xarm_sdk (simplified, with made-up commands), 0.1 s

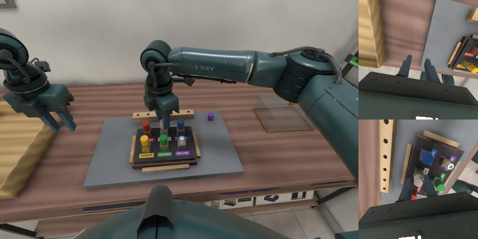R 462 7 116, 0 0 -100, -87 -49 0, 29. L 430 278 160, 1 0 -100, -6 -100 0, 34. Base. Camera 110 -8 478, 70 -7 -71, -10 -99 0
right.set_servo_cartesian([462.5, 6.6, 115.5, -179.9, 0.2, -60.7])
right.set_gripper_position(226)
left.set_servo_cartesian([429.7, 277.6, 160.2, 180.0, -0.5, -3.3])
left.set_gripper_position(262)
base.move(0.0, 0.0, 0.0)

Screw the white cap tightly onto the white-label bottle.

right.set_servo_cartesian([462.6, 6.5, 115.6, -179.9, 0.2, -31.8])
left.set_servo_cartesian([429.6, 277.6, 160.3, 180.0, -0.5, -3.3])
base.move(0.0, -0.1, 0.0)
